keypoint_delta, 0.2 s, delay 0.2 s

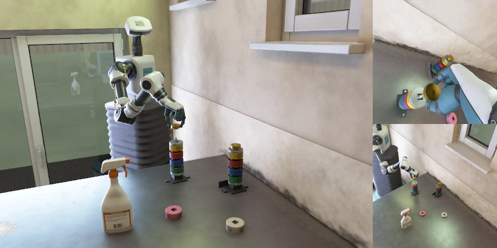R -59 391 1382, 0 100 0, 99 0 -15, 23, tips 15 20 124, 15 72 125, 6 45 62, -10 43 56, -22 42 51. Base. Camera 665, -1 27 96, 100 3 0

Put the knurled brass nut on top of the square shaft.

R500510500514499496484499501t502521496i502480495m500500500r500500500l501499500 B500500500
